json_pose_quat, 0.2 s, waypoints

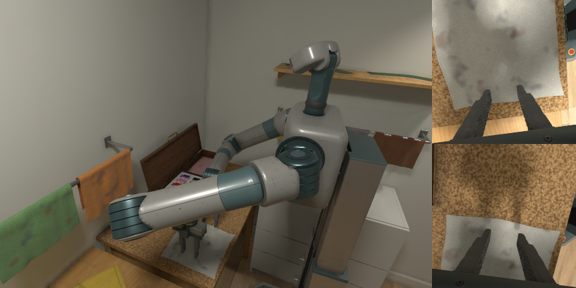R 401 -14 48, 0 0 -100, -100 6 0, 50. L 418 178 48, 0 0 -100, -100 6 0, 49. Base. Camera 104 838 910, 29 -85 -44, -94 -34 4
{"right": {"position": [0.401, -0.014, 0.048], "rotation": [0.000, -0.686, 0.728, 0.001], "gripper": 0.050}, "left": {"position": [0.418, 0.178, 0.048], "rotation": [0.001, 0.685, -0.729, 0.001], "gripper": 0.049}, "base": [0.000, 0.000, 0.000]}

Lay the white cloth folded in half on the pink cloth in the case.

{"right": {"position": [0.403, -0.011, 0.039], "rotation": [0.003, -0.686, 0.727, -0.001]}, "left": {"position": [0.417, 0.181, 0.038], "rotation": [0.000, 0.685, -0.729, 0.003]}}
